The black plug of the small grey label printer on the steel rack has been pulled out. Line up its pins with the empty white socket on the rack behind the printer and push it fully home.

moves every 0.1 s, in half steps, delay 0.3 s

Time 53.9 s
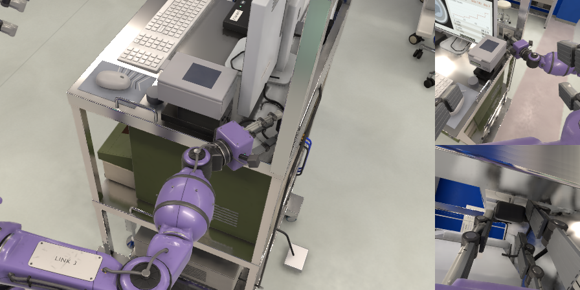C551 R556737464579505561498600494043e484724346 L417658465589545500514472405128e340678531

hold
R499500499
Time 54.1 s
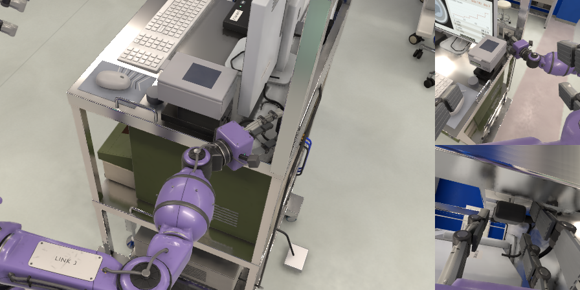C551 R556737464579505561498600494054e484724346 L417658465589545500514472405128e340678531

R486500495506494500500
R473500491510486498500
R463500496510478498500
R462498503507472498460
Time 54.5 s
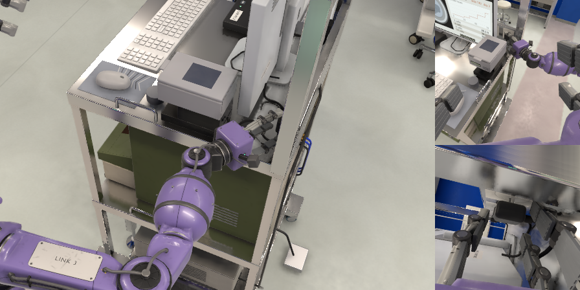C551 R555737464579505562498600494054e483724345 L417658465589545500514472405128e340678531

R462498509503472497500
R471496508500478497500
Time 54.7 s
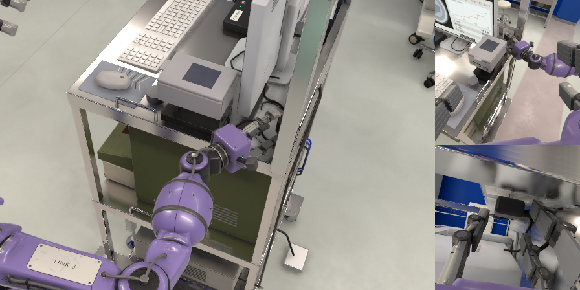C551 R552737463574502567499600498054e482726341 L417658465589545500514472405128e340678531

R486490512500488500500
R501484514
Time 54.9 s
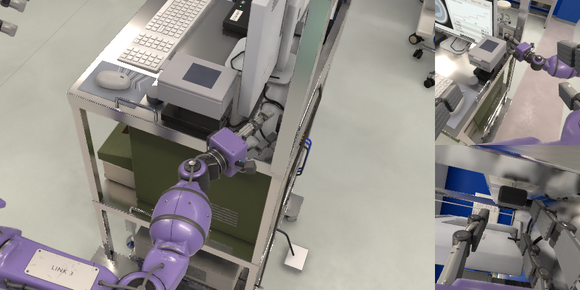C551 R547737464567500574500600500054e481727337 L417658465589545500514472405128e340678531

R512486511
R520492505
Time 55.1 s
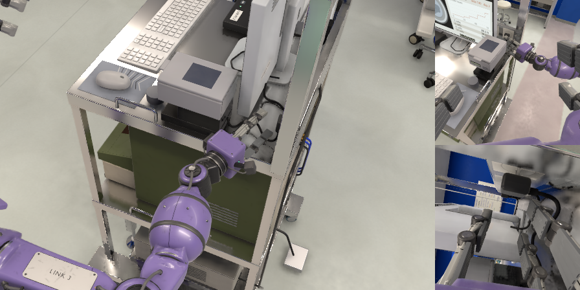C551 R544737465561500579500600500030e481727337 L417658465589545500514472405128e340678531

R524496498
R525498490
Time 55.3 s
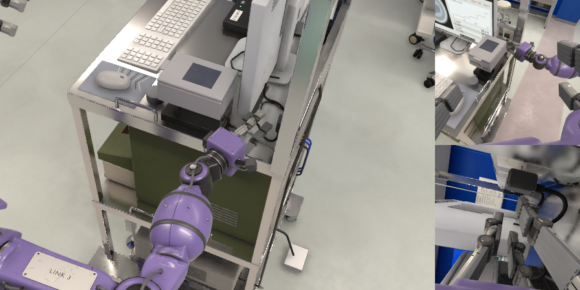C551 R545735466561500579500600500014e481726338 L417658465589545500514472405128e340678531

R529500486
R537500483
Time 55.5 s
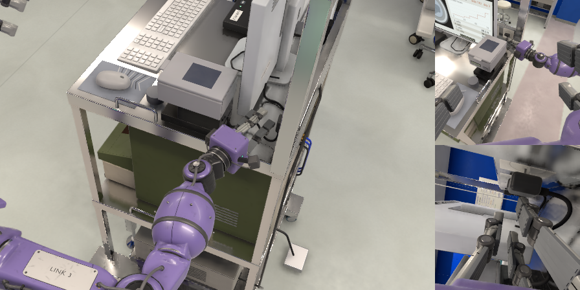C551 R547734467561500579500600500014e482726339 L417658465589545500514472405128e340678531

R543502480
R546502474
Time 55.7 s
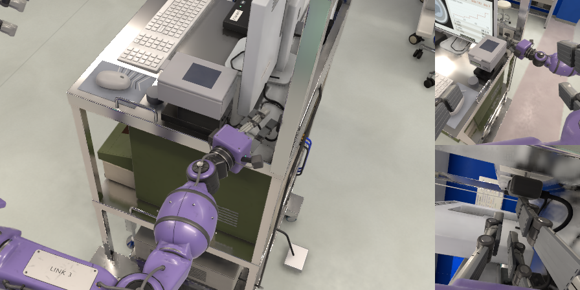C551 R548734467559500580500600500014e481726339 L417658466589545500514472405128e340678531

R548500474
R553502472
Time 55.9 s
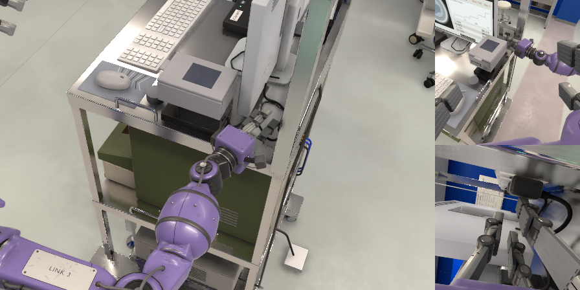C551 R550734466559500581499600500014e481727339 L417657466589545500514472405128e340678531

R554500471
hold
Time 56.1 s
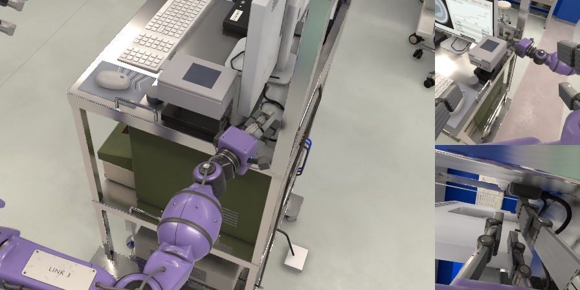C551 R551734466558500582499600500014e481727339 L416657466589545500514472405128e340678531

hold
hold
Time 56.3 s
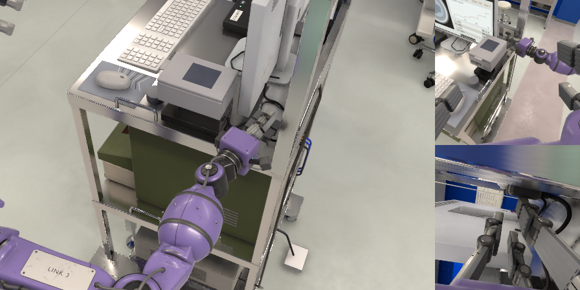C551 R551734466557501582498600500014e481728339 L416657466589545500514472405128e340678531

R539500479
R522500485
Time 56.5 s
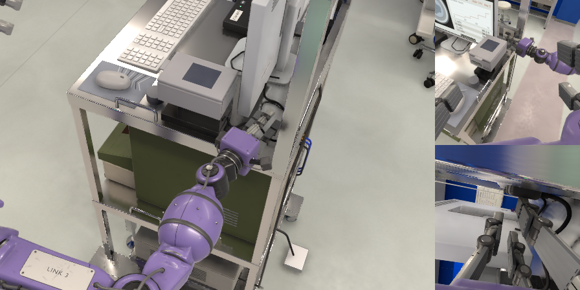C551 R551734466556501583498600500014e481728338 L416657466589545500514472405128e340678531

R494500489e500482494
R465500487498510496540
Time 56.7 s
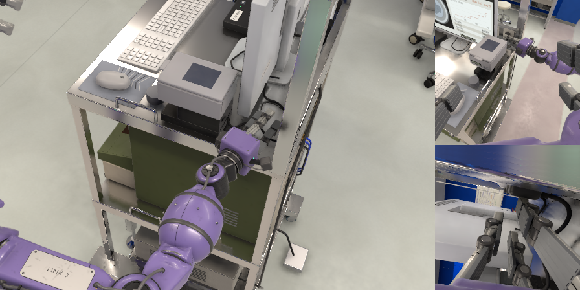C551 R551734466557501582498600500014e481727338 L416657466589545500514472405128e340678531

R448500465500512497540
R445498447500516500540
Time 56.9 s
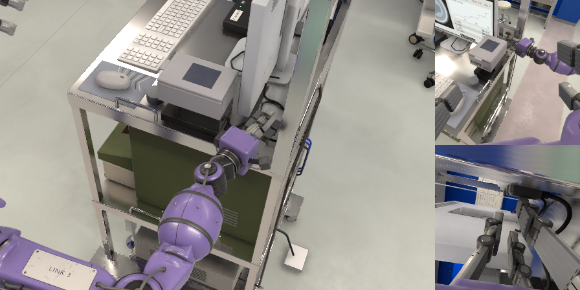C551 R550734466559500580499600500014e481726338 L418658466589546500514472405128e340678531

R452496437500518500540
R456496435500520500540
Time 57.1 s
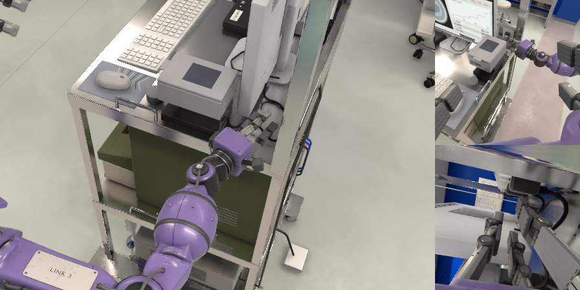C551 R545734462563500578500600500014e480724334 L418658465589546500514472405128e340678531

R459498435500520500540
R459494438500520500532e483472468
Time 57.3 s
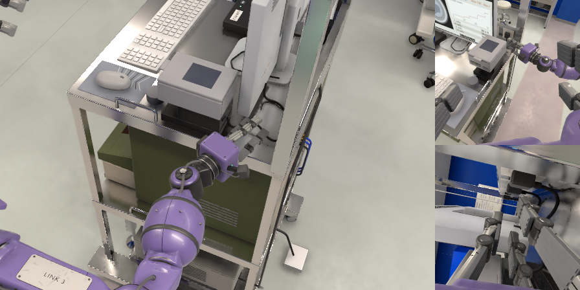C551 R539733455568500573500600500029e478721329 L417657466589545500514472405128e340678531

R465494452500516500500
R477496468500510500500
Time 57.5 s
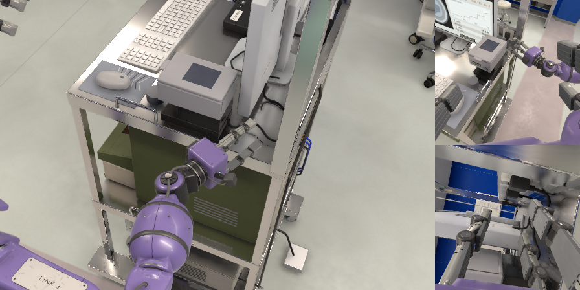C551 R535733448573500568500600500055e476719324 L418658465589546500514472405128e340678531

R491500486500506500500
R498500496
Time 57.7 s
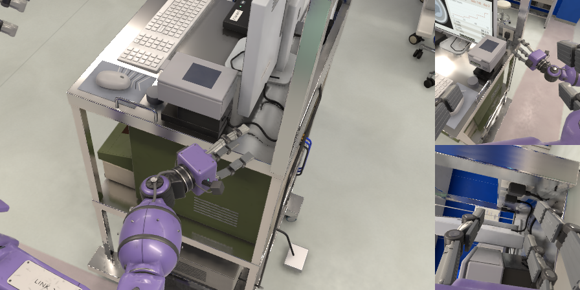C551 R531732442577500563500600500080e474716321 L417657465589545500514472405128e340678531

hold
hold
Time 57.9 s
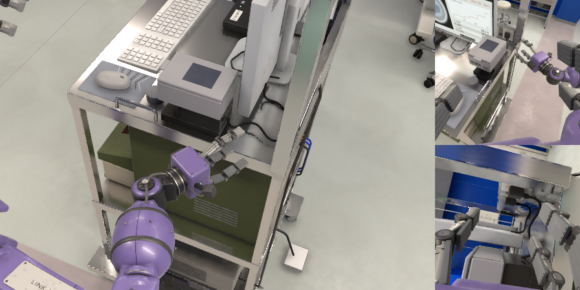C551 R529732441579500561500600500080e474716320 L417658465589545500514472405128e340678531

hold
hold
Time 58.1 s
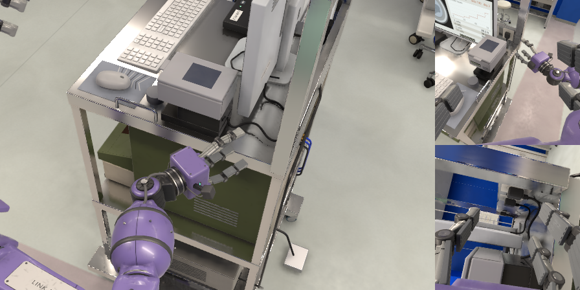C551 R529733441579500561500600500080e474716320 L418658465589546500514472405128e340678531

hold
hold
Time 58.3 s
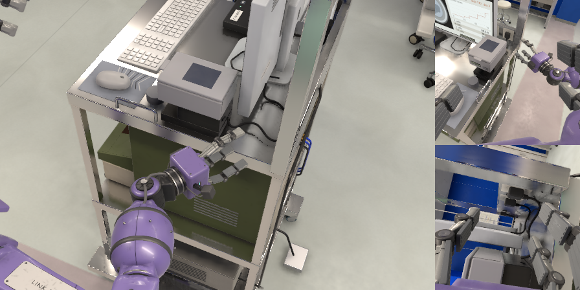C551 R529732441579500561500600500080e474716320 L417658465589545500514472405128e340678531

hold
hold
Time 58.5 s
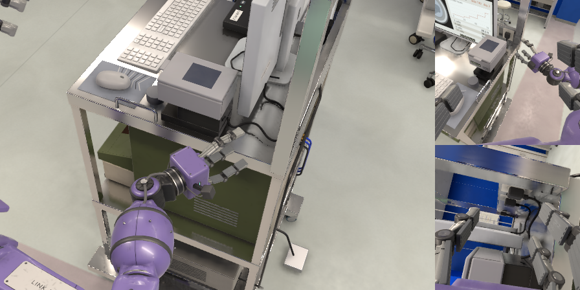C551 R529732441579500561500600500080e474716320 L417658465589545500514472405128e340678531

hold
hold
